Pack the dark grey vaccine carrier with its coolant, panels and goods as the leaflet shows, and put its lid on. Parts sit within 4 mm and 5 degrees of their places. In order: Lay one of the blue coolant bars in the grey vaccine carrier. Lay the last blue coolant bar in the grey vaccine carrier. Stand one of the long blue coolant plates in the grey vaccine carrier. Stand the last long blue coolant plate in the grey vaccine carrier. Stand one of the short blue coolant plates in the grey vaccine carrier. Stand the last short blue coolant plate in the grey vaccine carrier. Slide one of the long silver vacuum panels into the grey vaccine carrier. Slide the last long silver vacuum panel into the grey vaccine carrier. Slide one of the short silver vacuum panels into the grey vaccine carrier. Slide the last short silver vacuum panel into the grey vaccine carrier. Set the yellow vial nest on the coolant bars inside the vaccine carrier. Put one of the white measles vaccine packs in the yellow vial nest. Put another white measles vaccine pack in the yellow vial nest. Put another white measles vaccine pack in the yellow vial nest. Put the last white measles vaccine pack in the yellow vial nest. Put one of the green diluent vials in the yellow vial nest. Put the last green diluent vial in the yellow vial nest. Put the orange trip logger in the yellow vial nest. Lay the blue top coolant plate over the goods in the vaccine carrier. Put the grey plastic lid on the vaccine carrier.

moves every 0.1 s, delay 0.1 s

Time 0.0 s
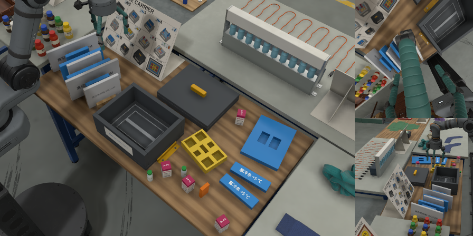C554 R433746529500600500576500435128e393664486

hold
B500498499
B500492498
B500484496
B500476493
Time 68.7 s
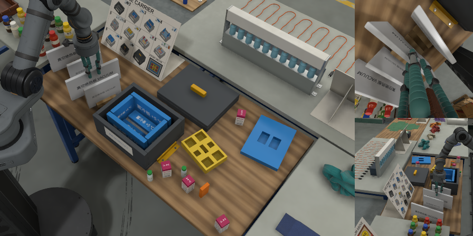C554 R407802534500600501556500417030e395679503

hold
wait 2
R500500500500500500494
hold
hold
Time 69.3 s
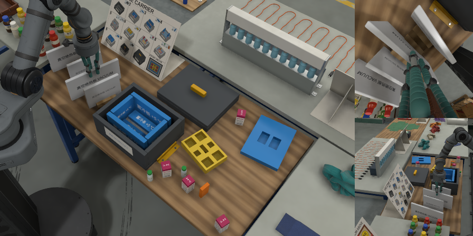C554 R407802534500600501556501417024e395679502

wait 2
R500491500
R500481500
R500472500
R500466500
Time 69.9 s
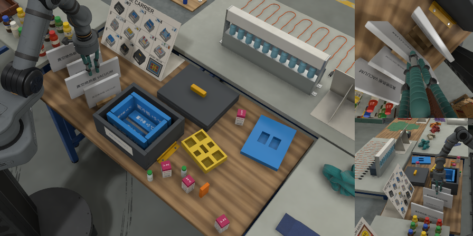C554 R407797534500600501556501417024e393675499

R502459499
R505453497
R512450492
R518452489500501500500
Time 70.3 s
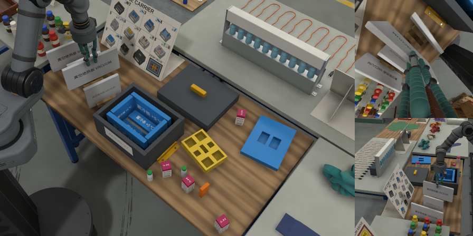C554 R409778533500600501557501417024e391666488

R523462486499507500500
R526472484499514500500
R530481482499520500500
R534487480500524500500
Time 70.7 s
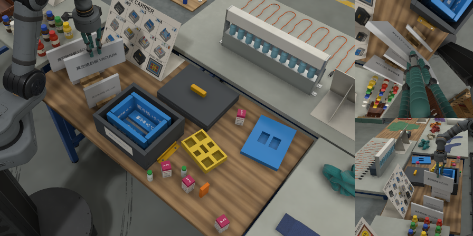C554 R419763526500600501544501410024e394662479

R538493477500526500500
R541498474500526500500
R544504473500526500500
R546507473500525500500
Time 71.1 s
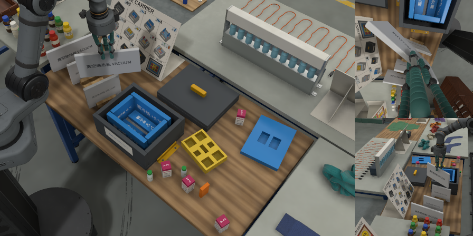C554 R435761516500600501508501400024e403663474

R546508472500525499500
R546508472500525499500
R545507472500524499500
R545507472500524500500
